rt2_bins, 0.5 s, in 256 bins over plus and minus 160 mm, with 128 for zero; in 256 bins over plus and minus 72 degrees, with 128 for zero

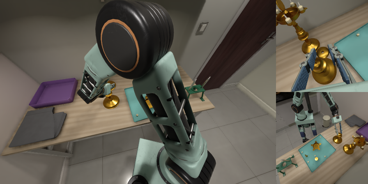R 402 453 1003, 76 13 -63, 17 -99 0, 40. Base. Camera -6 151 1504, 61 13 -78, 21 -98 0

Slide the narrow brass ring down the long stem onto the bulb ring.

0 113 151 127 128 128 133 197 128 128 128
